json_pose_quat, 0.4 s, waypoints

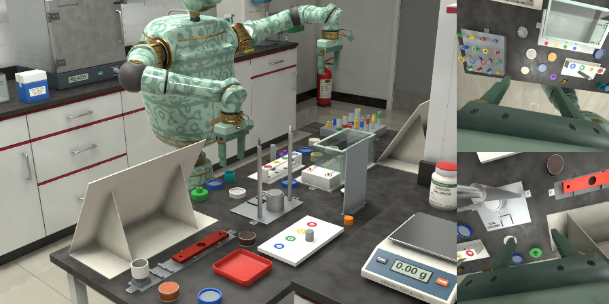R 482 -291 195, -1 -1 -100, -1 -100 1, 73. L 409 392 349, -1 0 -100, -8 -100 0, 88. Base. Camera 1498 -1455 794, -62 70 -35, 76 65 -3
{"right": {"position": [0.482, -0.291, 0.195], "rotation": [0.007, 1.000, -0.004, -0.005], "gripper": 0.073}, "left": {"position": [0.409, 0.392, 0.349], "rotation": [0.001, 0.999, -0.042, -0.005], "gripper": 0.088}, "base": [0.000, 0.000, 0.000]}

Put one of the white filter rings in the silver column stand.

{"right": {"position": [0.444, -0.224, 0.130], "rotation": [0.005, 1.000, -0.003, -0.005]}, "left": {"position": [0.450, 0.419, 0.257], "rotation": [0.001, 0.995, -0.096, 0.002], "gripper": 0.074}}
